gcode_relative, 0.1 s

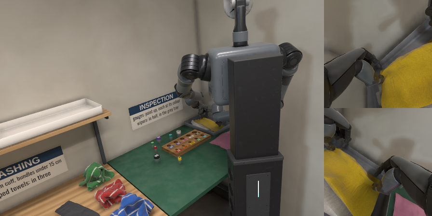R 537 -9 32, 24 6 -97, 71 -69 13, 11, tips 17 28 123, 25 65 125, 6 44 75, -13 41 67. L 706 90 34, 19 -2 -98, -61 78 -14, 11, tips 17 -28 124, 25 -65 125, 6 -44 75, -13 -40 66. Base. Camera -1007 341 770, 94 4 -34, -1 -99 -13

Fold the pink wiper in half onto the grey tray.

T1 G91 G1 X-0.4 Y-0.8 Z2.8 A0.0 B0.0 C0.0 S11.3
T2 G91 G1 X0.4 Y0.0 Z3.0 A-0.3 B-0.4 C0.0 S10.7
